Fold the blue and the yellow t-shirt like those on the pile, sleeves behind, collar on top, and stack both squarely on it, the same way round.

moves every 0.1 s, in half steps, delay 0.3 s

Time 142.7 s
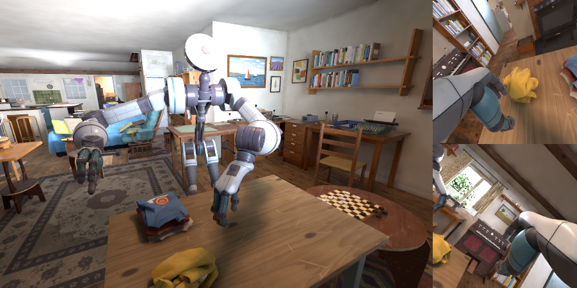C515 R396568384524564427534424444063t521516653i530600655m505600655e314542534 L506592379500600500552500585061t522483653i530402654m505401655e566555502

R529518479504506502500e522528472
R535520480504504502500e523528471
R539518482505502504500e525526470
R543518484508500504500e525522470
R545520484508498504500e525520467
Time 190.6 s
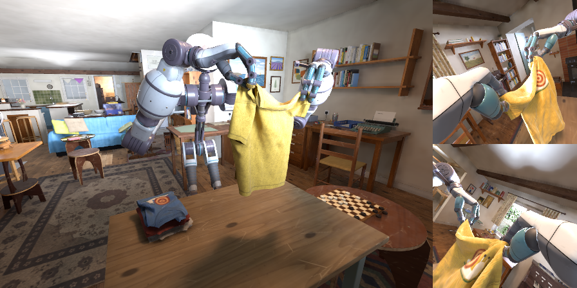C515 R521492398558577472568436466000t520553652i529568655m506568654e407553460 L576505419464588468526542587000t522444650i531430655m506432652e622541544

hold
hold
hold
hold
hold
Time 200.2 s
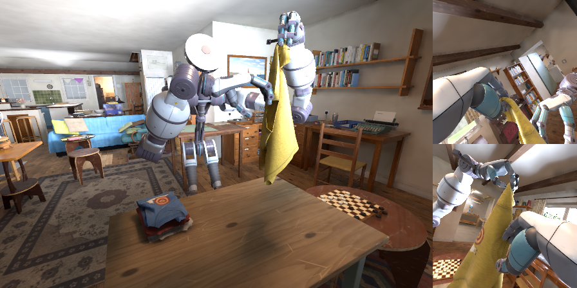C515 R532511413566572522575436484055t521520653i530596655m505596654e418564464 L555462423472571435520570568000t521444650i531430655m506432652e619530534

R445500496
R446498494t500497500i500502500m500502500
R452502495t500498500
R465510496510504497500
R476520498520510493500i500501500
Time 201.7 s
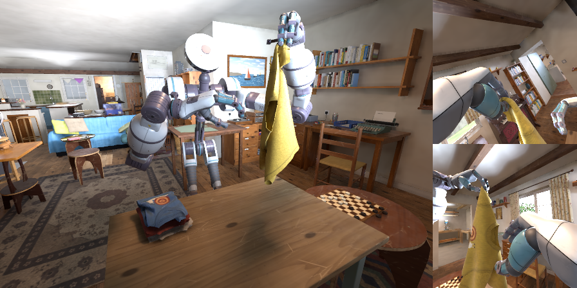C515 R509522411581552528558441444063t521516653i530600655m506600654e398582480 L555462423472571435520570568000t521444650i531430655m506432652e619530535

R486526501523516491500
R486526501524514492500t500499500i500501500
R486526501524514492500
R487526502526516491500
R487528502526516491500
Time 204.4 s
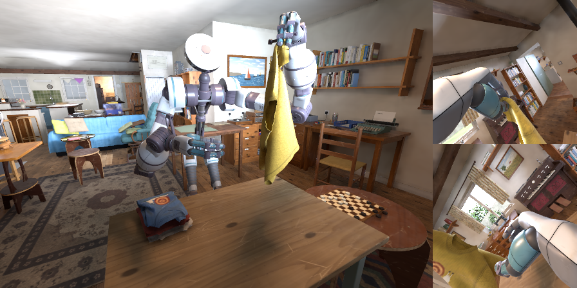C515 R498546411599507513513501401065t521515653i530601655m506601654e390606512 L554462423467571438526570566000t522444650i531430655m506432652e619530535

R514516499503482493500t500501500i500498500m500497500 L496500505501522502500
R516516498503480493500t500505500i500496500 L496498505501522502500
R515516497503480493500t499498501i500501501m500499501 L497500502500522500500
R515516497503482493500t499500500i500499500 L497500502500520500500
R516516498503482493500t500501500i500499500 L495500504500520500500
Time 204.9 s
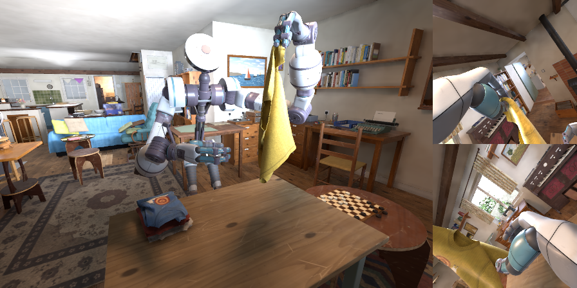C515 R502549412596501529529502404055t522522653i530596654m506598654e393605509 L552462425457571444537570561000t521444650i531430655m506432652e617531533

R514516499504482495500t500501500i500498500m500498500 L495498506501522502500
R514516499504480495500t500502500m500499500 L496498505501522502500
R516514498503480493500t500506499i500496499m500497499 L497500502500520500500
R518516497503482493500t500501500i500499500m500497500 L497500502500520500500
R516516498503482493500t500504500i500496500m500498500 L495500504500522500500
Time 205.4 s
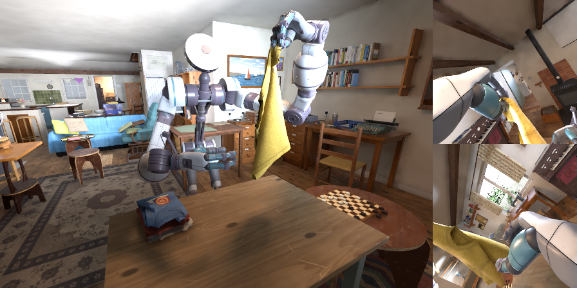C515 R506554412588493547547502412053t521522653i530595655m506596655e401604504 L551462427445571455549571551000t521444650i531430655m506432652e613532527

R516516498503480493500t500499500i500500501 L494498505500522500500
R514514499503482493500t500502500i500499500m500499500 L495500504502520499500
R509508499502490496500t500499500m499498500
hold
Rm500499500 L500498503500500500500
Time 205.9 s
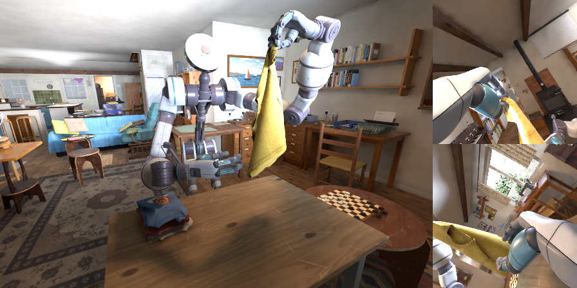C515 R510558413577486562563500422047t521525653i530591655m506594655e410602499 L549461428438570466558571541000t521444650i531430655m505432652e608530522

Rt500499500
hold
hold
hold
hold
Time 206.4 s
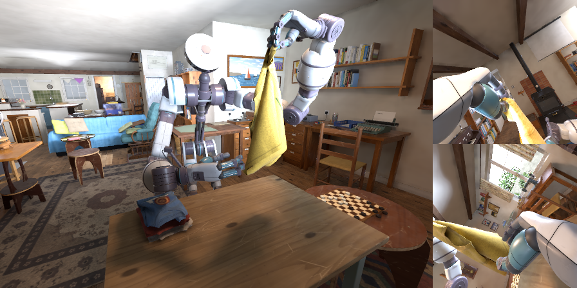C515 R511558413575485564565500424046t521525653i530591655m506592655e411602499 L549461428437571468559570539000t521444650i531430655m505432652e608530521

hold
hold
hold
hold
hold
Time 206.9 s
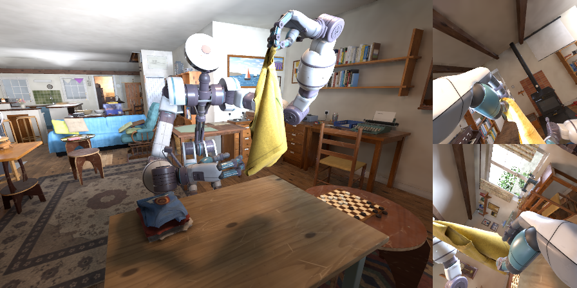C515 R511558413575485564565500424047t521524653i530591655m506592655e411602499 L549462428437571468559570539000t521444650i531430655m505432652e608530521

hold
hold
hold
hold
R514500512504506495500i500499500m500499500
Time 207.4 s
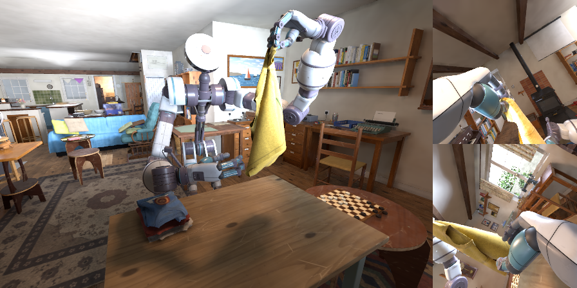C515 R511558413575485564565500424047t521524653i530591655m506592655e411602499 L549462428437571468559570539000t521444650i531430655m505432652e608530521

R526500526509514489500t500503500i500498500
R530502535509518486500t501514498i500491499m500495499
R529498533508518484500t500502500i500498500m500497500
R528500532509518486500t500499500m500499500e509534557
R530502530511518485500t500504500i500496500m500498500e495528551
R530500530510518483500t500499500i500499500m500499500e490524547
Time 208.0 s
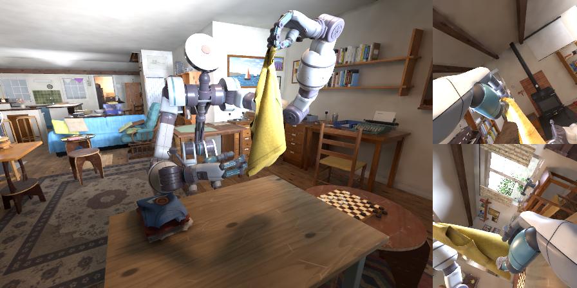C515 R515558417579477557558500419041t521528653i530588654m506590654e414608507 L549462428437571468559570539000t521444650i531430655m505432652e608530521

R528500532509516486500t500502500i500497500m500496500e493520542
R523498525506510491500t501510498i500493498m500496499e497512530
R519494519t500499500i500499500m500499500e502506513
R516490515t500501500i500499500m500499500e504502505
R515490517t499495502i500504502e502502503
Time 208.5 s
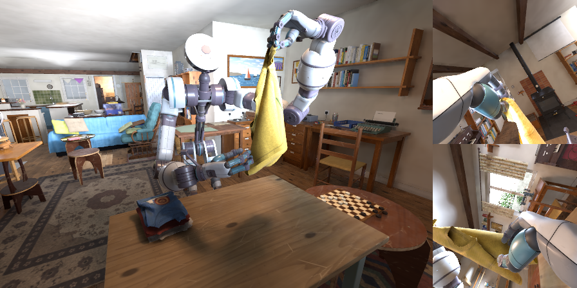C515 R523557425583462540544500410034t522531653i530585654m506586654e413616522 L549462428437571468559570539000t521444650i531430655m505432652e608530521

R515490517i500502501
R515492517
R516490515
R515492514
R509494509
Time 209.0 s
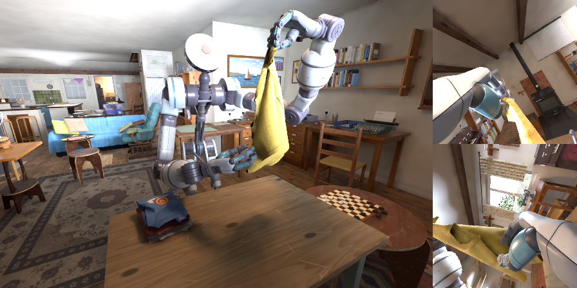C515 R527555429583461539543500410032t521532653i530584655m506584654e414616523 L549462428437571468559570539000t521444650i531430655m505432652e608530521

R502498503
hold
hold
hold
hold
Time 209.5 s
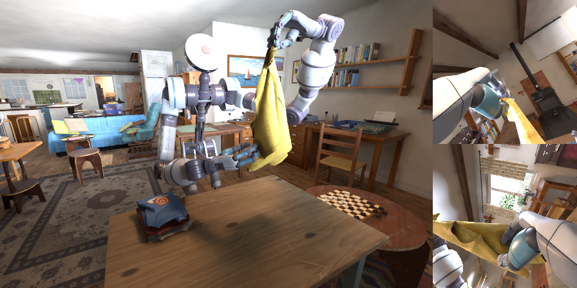C515 R530553432583461539543500410032t521531654i530584655m506584654e414617523 L549462428437571468559570539000t521444650i531430655m505432652e608530521

hold
hold
hold
hold
hold
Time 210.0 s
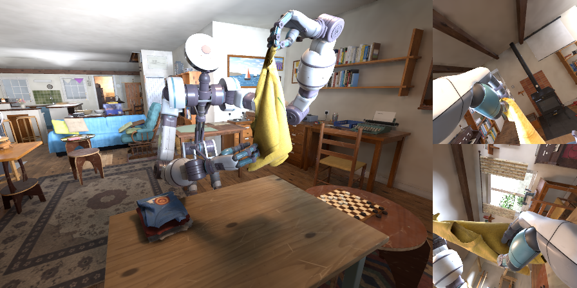C515 R530553431583461539543500410032t521531654i530584655m506584654e414617523 L549462428437571468559570539000t521444650i531430655m505432652e608530521

hold
hold
hold
hold
hold
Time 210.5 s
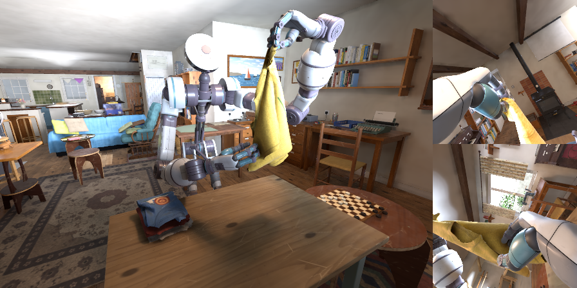C515 R530553431583461539543500410032t521531654i530584655m506584654e414617523 L549462428437571468559570539000t521444650i531430655m505432652e608530521

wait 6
R486506501t500499500i500501500m500501501
R470514500
R460518499i500502499m500502500
R460516499i500500499m500500499
R462514498t500498500i500502500m500502500
R464516499t500499499i500501500m500501500
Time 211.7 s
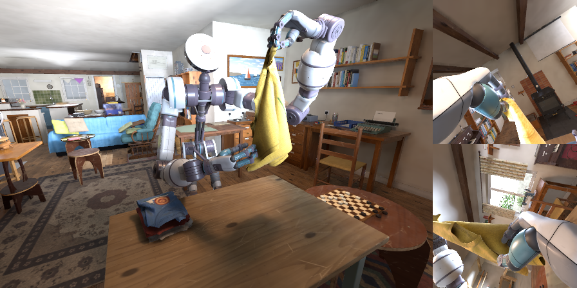C515 R526555431583461539543500410034t521531654i530585655m506585655e411617525 L549462428437571468559570539000t521444650i531430655m505432652e608530521

R477524509500498503500t500498499i500502500m500502500
R489528518498496504500t500499500i500501500
R496530522496496505500t500498500i500502500m500502500
R496532522497496507500t500498500i500502500m500502500
R496530522497496507500
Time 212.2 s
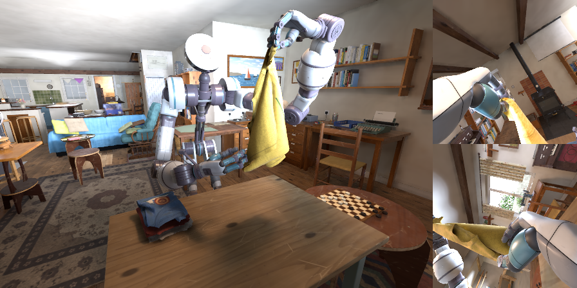C515 R517560432583462540543501410037t521529653i530587654m506587654e406618529 L549462428437571468559570539000t521444650i531430655m505432652e608530521

R494530522496496505500t500498500i500502500m500501500
R494532522496496505500m500501500
R498530521497496507500m500501500
R515526517t501499500m500501500
R528524512t501498500i500501500m500502500
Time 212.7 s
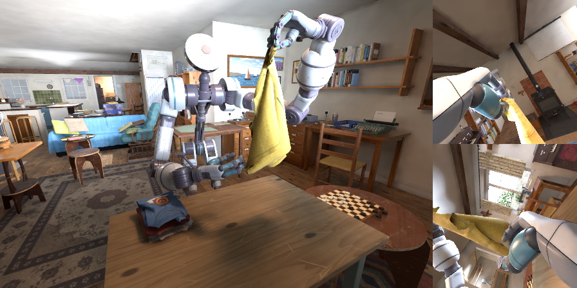C515 R516568438584467543546500411041t521527653i530589654m506589654e404619533 L549462428437571468559570539000t521444650i531430655m505432652e608530521

R539524509m500501500
R540524508498500501500i500502500m500501500
R539524509t500499500m500501500
R533522508
R522514506
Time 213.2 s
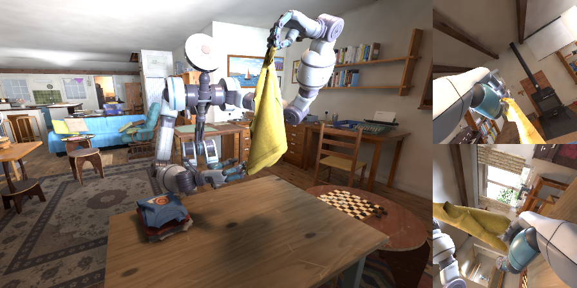C515 R522576442584470545548501412046t522525653i530591654m506591654e407620536 L549462428437571468559570539000t521444650i531430655m505432652e608530521

hold
hold
hold
hold
hold
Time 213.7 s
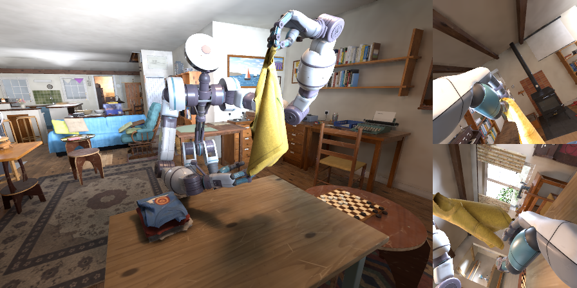C515 R528580444584470545548500412047t522524653i530592654m506592654e410621537 L549462428437571468559570539000t521444650i531430655m505432652e608530521

hold
hold
hold
hold
hold
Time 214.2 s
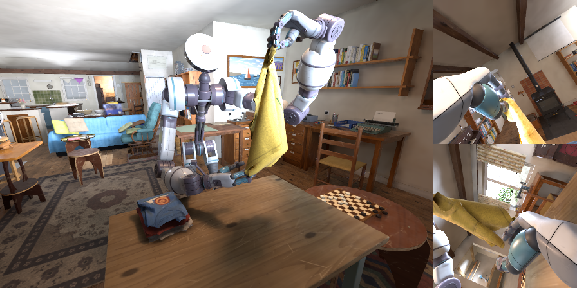C515 R528580444584471545548500412047t522524653i530592654m506592654e410621537 L549462428437571468559570539000t521444650i531430655m505432652e608530521

hold
hold
hold
hold
hold
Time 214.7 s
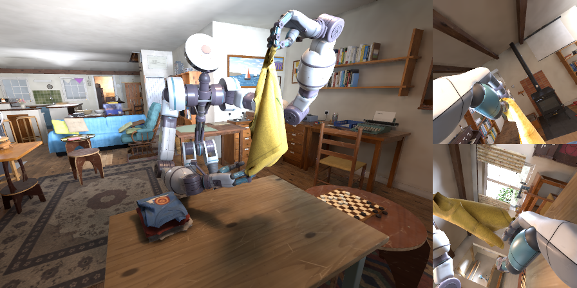C515 R528580444584471545548500412047t522524653i530592654m506592654e410621537 L549462428437571468559570539000t521444650i531430655m505432652e608530521

hold
R514498495503502493500t500501500m500499500e503498493
R526498491506504488500t500503500i500499500e510498490
R532500489508504487500t501512498i500493499m500496499e519500491
R532500489508504484500t500502500i500498500m500497500e524500495
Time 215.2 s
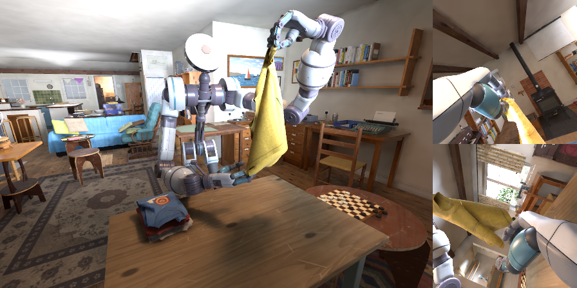C515 R528580444584470545547500412047t522524653i530592654m506592654e410621536 L549462428437571468559570539000t521444650i531430655m505432652e608530521

R532498489508506484500t500502500i500499500m500499500e525500497
R530496493508506487500t500507499i500495499m500497499e525500497
R524494500t500498500i500501500m499500500e519502499
R521490505t500504500i500497500m500498500e512500499
R520490508t499494501i500502501m500500501e508500497
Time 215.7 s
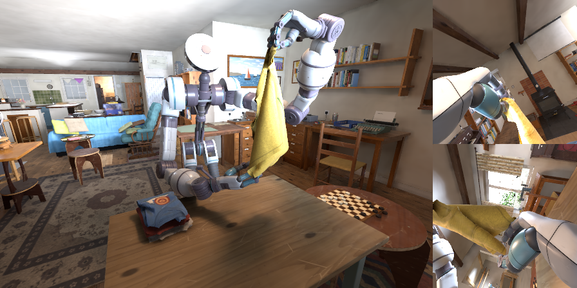C515 R536578441581456539544500410039t522530653i530589654m506589654e416621535 L549462428437571468559570539000t521444650i531430655m505432652e608530521

R519488509e508500497
R517490510e506500498
R519488509e508500497
R519488509e508500497
R517490507e506500498
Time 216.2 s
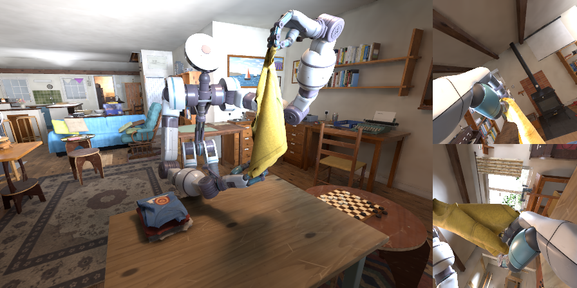C515 R542576442580454538543501410038t521529653i530587654m506588654e419621534 L549462428437571468559570539000t521444650i531430655m505432652e608530521

R511494505e504498499
hold
hold
hold
hold
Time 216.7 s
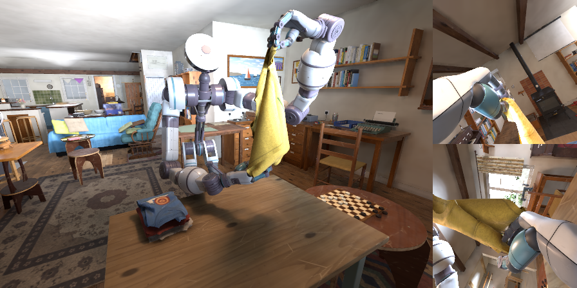C515 R546574444580454538543501410039t521528653i530588654m506588654e420621534 L549461428437571468559570539000t521444650i531430655m505432652e608530521

hold
hold
hold
hold
hold
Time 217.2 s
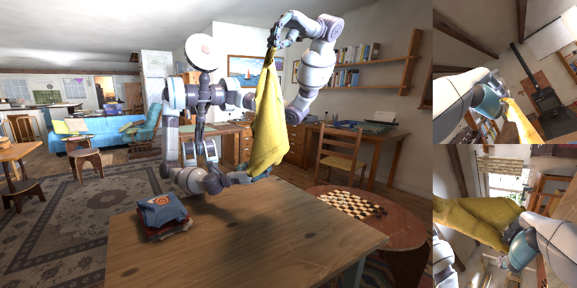C515 R546574444580454538543501410039t521528653i530588654m506588654e420621534 L549462428437571468559570539000t521444650i531430655m505432652e608530521

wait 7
Rt500501500i500499500m500499500
Rt500502500
Rt501509499i500495499m500497499
Rt500502500i500498500m500498500
Rt500506499i500496499m500497499
Rt499497501i500502501m500500501
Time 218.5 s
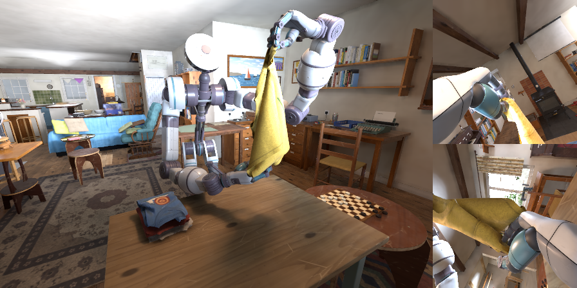C515 R546574444580454538543501410037t521530653i530587654m506587654e420621534 L549462428437571468559570539000t521444650i531430655m505432652e608530521

Rt500498500i500501500
Rt501508498i500495499m500497499
Rt500500501i501500500m500499500
Rt500501501i500497501m500497500
Rt500503500i500498500m500498500
Rt500499500i500501500m500499500
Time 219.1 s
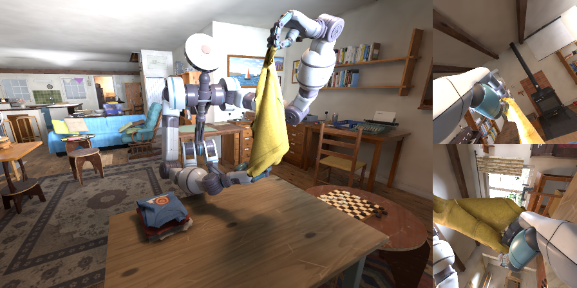C515 R546574444580454538543501410026t522536652i530582654m506583654e420621534 L549462428437571468559570539000t521444650i531430655m505432652e608530521

Rt500501500i500498500m500498500
Rt500502500i500498500m500499500
Rt501513497i500491498m500496499
Rt500501500i500499500m500498500
Rt500503500i500498500
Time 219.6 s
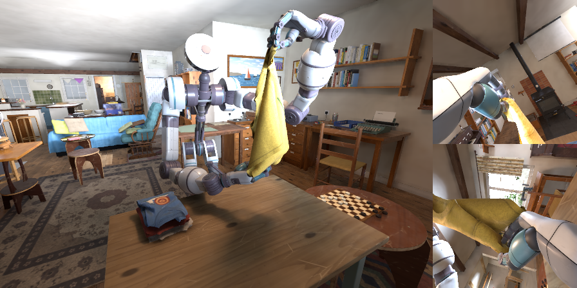C515 R546574444580454538543501410024t522536653i530581654m506581654e420621534 L549462428437571468559570539000t521444650i531430655m505432652e608530521

Rt501510497i500493498m500496499
Rt502525491i499483495m500491497
Rt503530488i499480493m500489496
Rm500491497
Rt503521490i500483493
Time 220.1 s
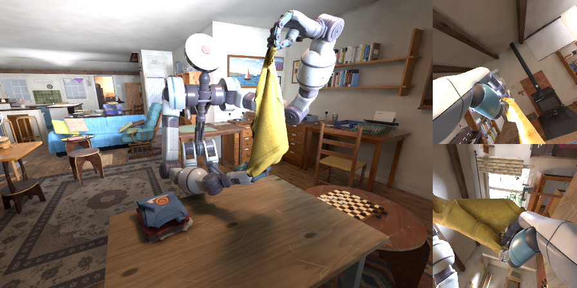C515 R546574444580454538543501410001t523551649i530570652m506575653e420621534 L549462428437571468559570539000t521444650i531430655m505432652e608530521

Rt503522490i500482493m501496499
Ri500481493m501496499
Rt503522490m500495499
Rt503523489i499480492
Rt503524489i499480492m500494498
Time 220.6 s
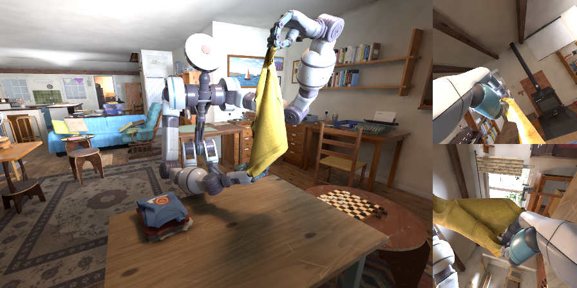C515 R546574444580454538543501410000t522554649i530571653m506568651e420621534 L549462428437571468559570539000t521444650i531430655m505432652e608530521

Ri499479492
hold
Rt504525489i500478491m501494498
hold
Rt504526488m500494497
Rt504527488m500493497
Ri498478491
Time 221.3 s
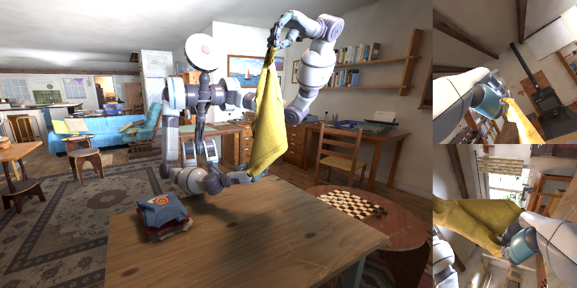C515 R546574444580454538543501410000t522554650i530570654m506567652e420621534 L549462428437571468559570539000t521444650i531430655m505432652e608530521

hold
Rt504527487i499476490m501492497
hold
hold
Rt503528487i491481492m500492496
Ri490485493
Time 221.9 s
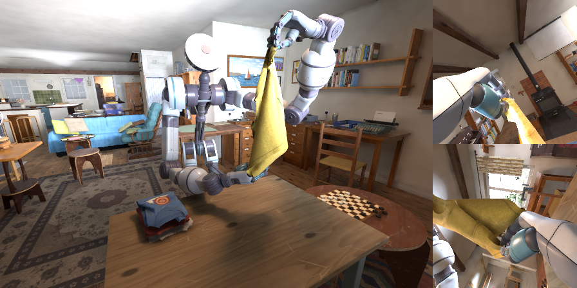C515 R546574444580454538543501410000t523555651i538566654m506566653e420621534 L549462428437571468559570539000t521444650i531430655m505432652e608530521

Ri492483492m500491496
Ri498478490
Rt507527487
hold
Ri502476489
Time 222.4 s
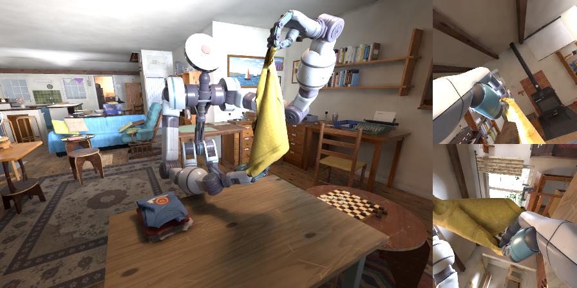C515 R546574444580454538543501410000t519556651i530568654m504567653e420621534 L549462428437571468559570539000t521444650i531430655m505432652e608530521

Rm503488495
hold
Rt508528486
hold
hold
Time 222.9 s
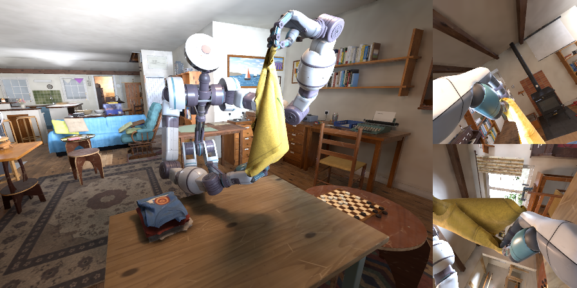C515 R546574444580454538543501410000t518556651i528568655m506568654e420621534 L549462428437571468559570539000t521444650i531430655m505432652e608530521

hold
hold
hold
hold
hold
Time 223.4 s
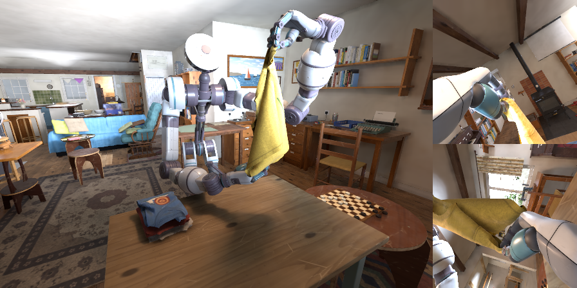C515 R546574444580454538543501410000t518556651i528568655m506568654e420621534 L549462428437571468559570539000t521444650i531430655m505432652e608530521

R485498493496500505500 L515500507503498500500
R469496485491500511500 L529502513507494500500
R463494480489500515500e433480455 L535502517507492500500
R464492481490500517500e432476453 L532502517506492498500
R465490479490500517500e436474455 L533504515506492498500
R466490480489500515500e439472457 L535506514506494498500
R468490479489500515500e442470458 L537510513509494499500
